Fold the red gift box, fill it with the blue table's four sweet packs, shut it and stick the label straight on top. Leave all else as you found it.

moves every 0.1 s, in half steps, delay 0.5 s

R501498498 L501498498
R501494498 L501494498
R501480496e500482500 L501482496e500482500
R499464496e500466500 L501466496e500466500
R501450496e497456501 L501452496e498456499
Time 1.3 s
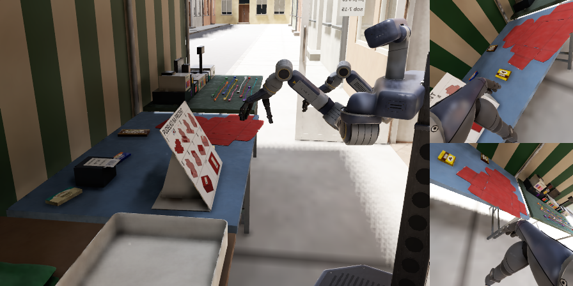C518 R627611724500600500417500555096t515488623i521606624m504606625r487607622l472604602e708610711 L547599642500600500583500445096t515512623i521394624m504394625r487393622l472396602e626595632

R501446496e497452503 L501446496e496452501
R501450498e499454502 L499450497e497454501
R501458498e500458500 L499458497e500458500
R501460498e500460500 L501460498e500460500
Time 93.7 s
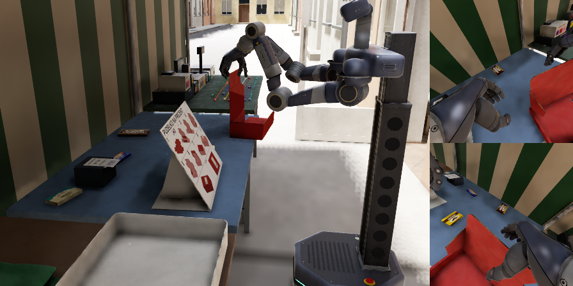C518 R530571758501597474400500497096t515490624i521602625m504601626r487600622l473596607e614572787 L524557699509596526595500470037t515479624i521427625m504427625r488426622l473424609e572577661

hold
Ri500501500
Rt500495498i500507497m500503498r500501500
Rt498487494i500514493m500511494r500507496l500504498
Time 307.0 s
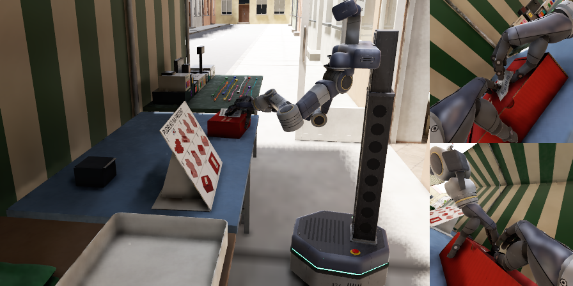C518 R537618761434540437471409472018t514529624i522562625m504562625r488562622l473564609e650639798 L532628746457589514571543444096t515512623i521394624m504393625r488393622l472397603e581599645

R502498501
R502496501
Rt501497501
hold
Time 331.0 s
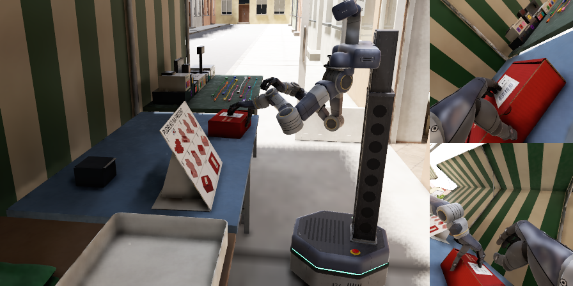C518 R574597782429541442468409474018t515530624i521563626m504563625r487563621l472565609e670642785 L534625748458590514571542443086t515508624i521406625m504407625r488407622l472406608e581602648

L475478529492498474500t500498499
L468490537492498469500
L467494539490498467500t500499500
L468494536492498468500t500495501i500503501m500501500
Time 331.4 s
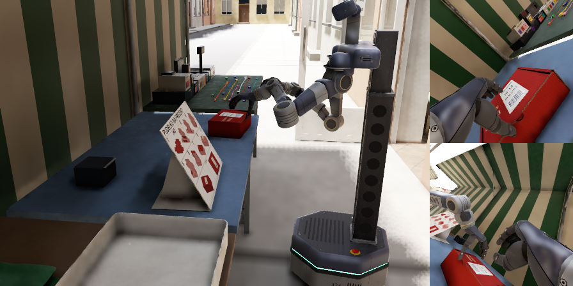C518 R574597782429541442468409474018t515530624i521563626m504563625r487563621l472565609e670642785 L535615748461591512573538443079t515502625i521409625m504407625r488408622l472407608e576593650

L475496529494498475500t500497500i500499500m500500499
L481498523494498481500i500499500
L489498513498498489500m500499500
hold
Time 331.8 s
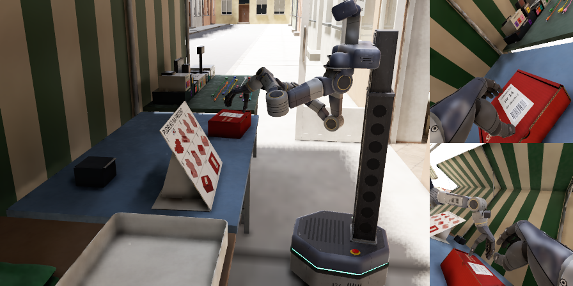C518 R574597782429541442468409474018t515530624i521563626m504563625r487563621l472565609e670642785 L529612757486599504581514443075t515500624i521410625m504409626r488408622l472407608e568584661

hold
hold
hold
hold
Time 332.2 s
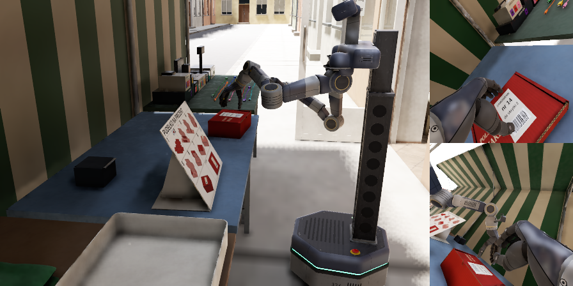C518 R574597782429541442468409475018t515530624i521563626m504563625r487563621l472565609e670642785 L525612761499600501582502443072t515497624i521409626m504409625r488408622l472407608e565581671

L503500499
hold
hold
Rt500496500i500505500m500504500r500505500l500505500 L503512499e501500498
Rt500487500i500513500m500513500r500513500l501511500 L503526499
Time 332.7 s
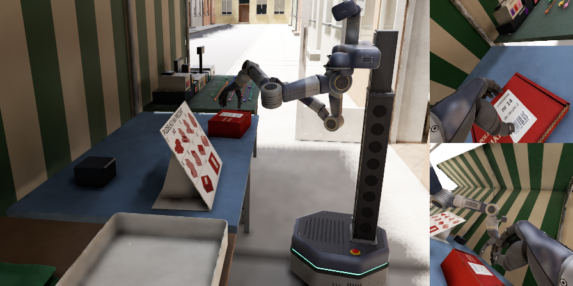C518 R574597782429541442468409475018t515530624i521563626m504563625r487563621l472565609e670642785 L525612761499600501583502444073t515497624i521409626m504409625r488408622l472407608e565581671

Rt500480500i500520500m500520500r500520500l499519500 L504532499
Rt500483500i500517500r500516500l500517500 L504534499
Rm500509500r500510500 L502532501500498500500
Rt500496500 L502526501
Rm500502500 L504518501
L504520499
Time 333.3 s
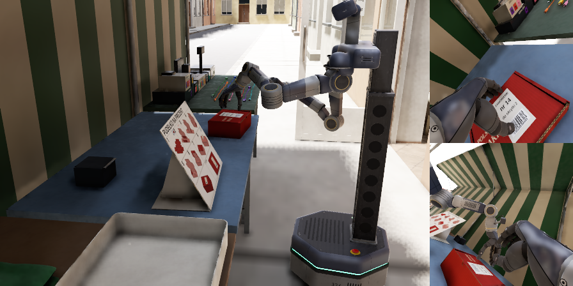C518 R574597782429541442468409474035t515522624i521572626m504572625r487573621l473574610e670642785 L526616761499600501582502443073t515497624i521409626m504409625r488408622l472407608e566583670

hold
L503520499
Lm501500501
hold
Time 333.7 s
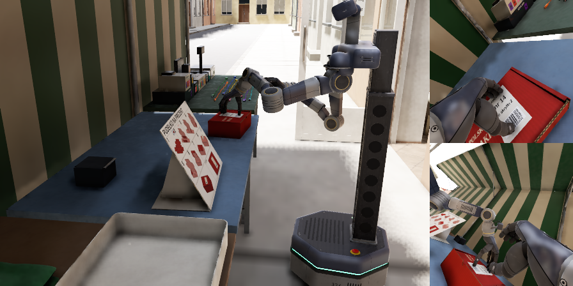C518 R574597782429541442468409474061t515509624i521585626m504585625r487586622l472588610e670642785 L526621761498600502583503444073t515497624i521409626m504409625r488408622l472407608e566586670

Lm501499502
Lt500500501
R499498502
hold
hold
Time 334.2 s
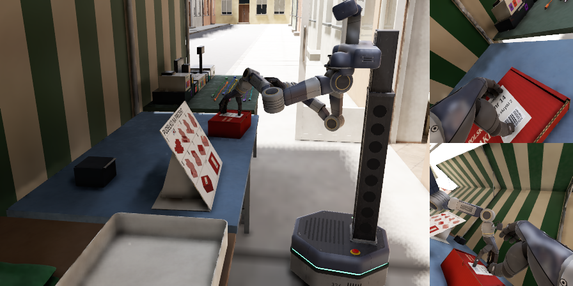C518 R574597782429541442468409474062t515508624i521585626m504586625r487586622l472588610e670642785 L526621761497600502583504444073t515497624i521409626m504410625r488408622l472407608e566586670

Lt500501500
Lt500496500i500502500m500501500
Lt500492500i500505500m500502500
L504514499t500489500i500506500
L504500499t500490500i500505500
L504480495t500494500i500502500m501502501e496482499
L505456491t500501500i500499500m500501500e494474498
L510438478t500508500i500495500m500498500e497472484
L518436460t500508500e501470466
L516460467e502482475
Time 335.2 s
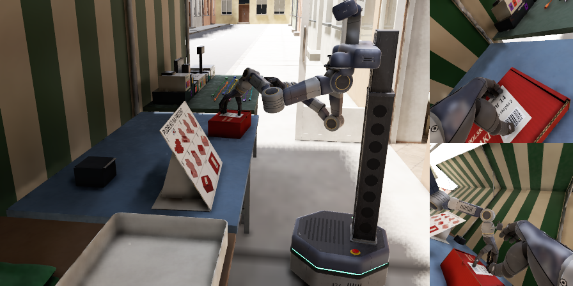C518 R574597782429541442468409474062t515508624i521585626m504586625r487586621l472588610e669642785 L526621761498600502583503444067t515493625i521412625m503410625r488408622l472407608e566585670

L507488487
hold
L502500501
L505494498
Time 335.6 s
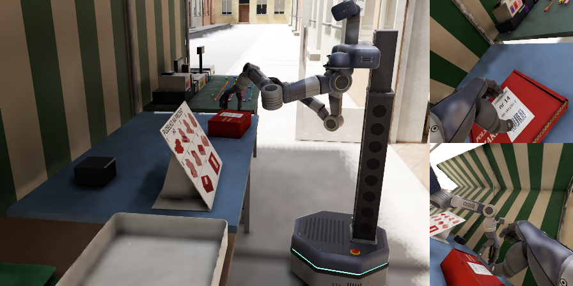C518 R574597782429541442468409474062t515508624i521585626m504586625r487586622l472588610e669642785 L527611758498600501583502444068t515494625i521411626m504410625r488408622l472407608e566579666

L505488491
L511472476
L517454457
L519450452
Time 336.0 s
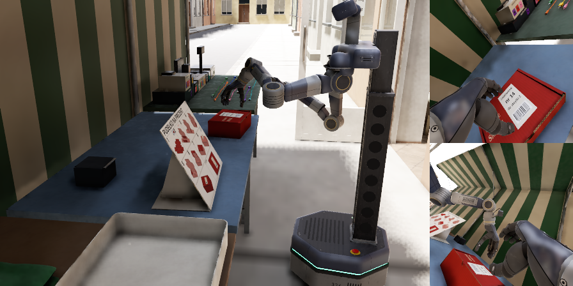C518 R574597782429541442468409475062t515508624i521585626m504586625r487586621l472588610e669642785 L528608755499600501583502444073t515497625i521409625m504410625r488408622l472407608e566579665

L518456460
L513472475498500499500
R502500501
hold
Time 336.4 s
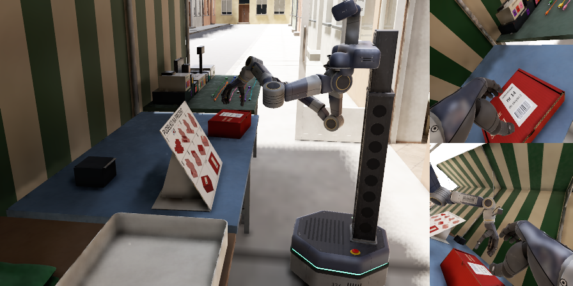C518 R574597782429541442468409475062t515508624i521585626m504586625r487586621l472588610e669642785 L530604751498600501583502444073t515497625i521409625m504410625r488408622l472407608e567577661

hold
hold
hold
hold
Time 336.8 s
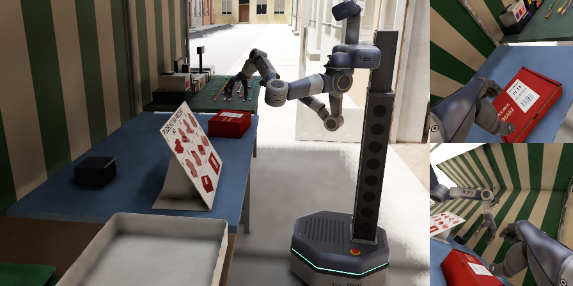C518 R574597782429541442468409474062t515508624i521585626m504586625r487586622l472588610e669642785 L533596744499600501583502444073t515497625i521409625m504410625r488408622l472407608e568575657

R505498498
hold
hold
R502500501
hold
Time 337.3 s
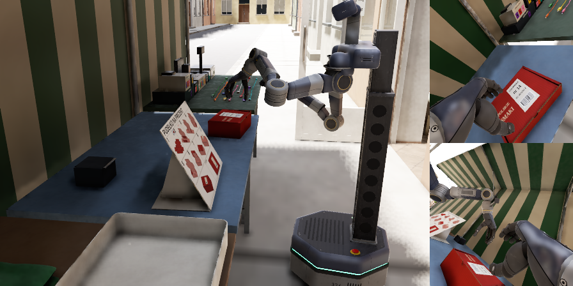C518 R574597782429541442468409474062t515508624i521585626m504586625r487586621l472588610e669642785 L533596744499600501583501444073t515497625i521409625m504410625r488408622l472407608e568575657

hold
hold
hold
hold
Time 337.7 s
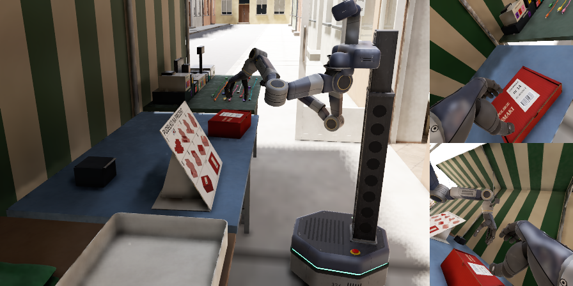C518 R574597782429541442468409474062t515508624i521585626m504586625r487586621l472588610e670642785 L533596744499600501583501444073t515497625i521409625m504410625r488408622l472407608e568575657

hold
hold
hold
hold
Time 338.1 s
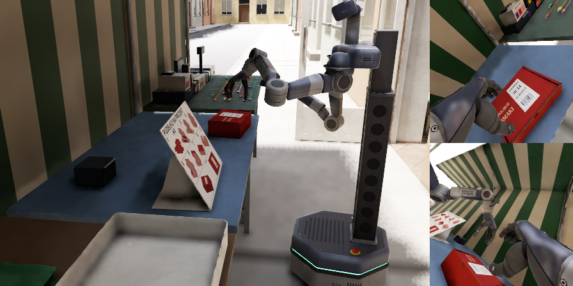C518 R574597782429541442468409474062t515508624i521585626m504586625r487586621l472588610e670642785 L533596744499600501583501444073t515497625i521409625m504410625r488408622l472407608e568575657

hold
hold
hold
hold
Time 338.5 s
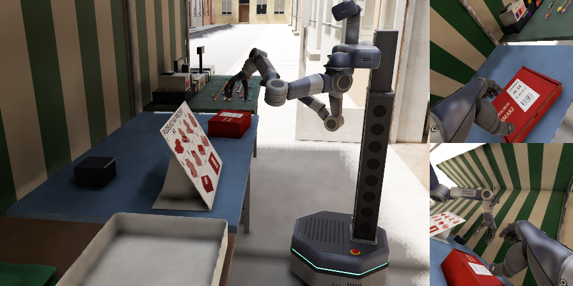C518 R574597782429541442468409474062t515508624i521585626m504586625r487586621l472588610e670642785 L533596744499600501583501444073t515497625i521409625m504410625r488408622l472407608e568575657

done
